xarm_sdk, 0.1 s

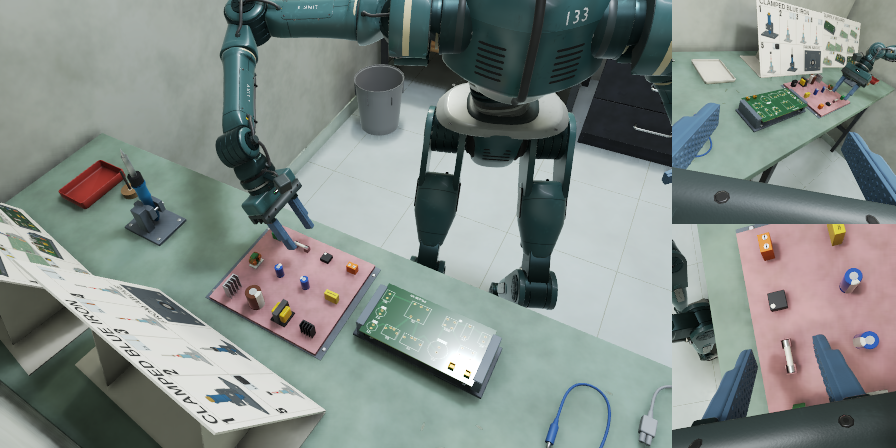R 376 -393 836, 16 46 -87, 94 -34 0, 51. L 424 218 1039, 37 -90 -24, -91 -40 10, 110. Base. Camera 970 -136 1562, -64 -19 -74, -20 98 -8
right.set_servo_cartesian([376.5, -393.5, 836.0, -179.7, -29.2, 69.9])
right.set_gripper_position(394)
left.set_servo_cartesian([423.5, 218.2, 1039.2, 158.1, -75.1, -45.3])
left.set_gripper_position(850)
base.move(0.0, 0.0, 0.0)

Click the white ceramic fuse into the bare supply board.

right.set_servo_cartesian([376.3, -392.9, 827.5, -179.7, -29.2, 69.9])
right.set_gripper_position(143)
left.set_servo_cartesian([423.5, 218.3, 1039.2, 158.1, -75.1, -45.3])
base.move(-0.1, 0.0, 0.0)
